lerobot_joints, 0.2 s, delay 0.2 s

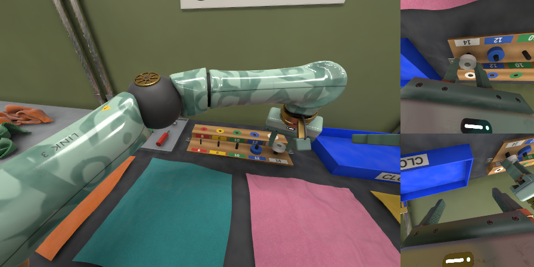R joints 136 74 -94 120 -116 60 -162, 645 -274 130, 74 34 -58, -37 93 8, 110. L joints 129 -6 -93 62 118 -98 89, 669 -92 47, 34 -7 -94, 19 98 0, 37. Torso joints 75. Base. Head 20 36. Camera 287 30 315, 76 28 -58, 34 -94 0
{"right_j1.pos": 135.9, "right_j2.pos": 73.5, "right_j3.pos": -93.8, "right_j4.pos": 119.5, "right_j5.pos": -116.0, "right_j6.pos": 59.6, "right_j7.pos": -161.8, "right_grip.pos": 100, "left_j1.pos": 129.4, "left_j2.pos": -6.3, "left_j3.pos": -93.4, "left_j4.pos": 62.2, "left_j5.pos": 118.1, "left_j6.pos": -98.0, "left_j7.pos": 88.6, "left_grip.pos": 34, "t1.pos": 75.2, "forward.pos": 0.0, "left.pos": 0.0, "turn_left.pos": 0.0, "pan.pos": 20.1, "tilt.pos": 35.6}

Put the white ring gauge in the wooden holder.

{"right_j1.pos": 135.9, "right_j2.pos": 73.5, "right_j3.pos": -93.8, "right_j4.pos": 119.5, "right_j5.pos": -116.0, "right_j6.pos": 59.6, "right_j7.pos": -161.8, "right_grip.pos": 100, "left_j1.pos": 127.8, "left_j2.pos": -5.9, "left_j3.pos": -94.1, "left_j4.pos": 63.5, "left_j5.pos": 116.1, "left_j6.pos": -96.5, "left_j7.pos": 89.0, "left_grip.pos": 0, "t1.pos": 75.2, "forward.pos": 0.1, "left.pos": -0.1, "turn_left.pos": 0.0, "pan.pos": 20.1, "tilt.pos": 35.7}
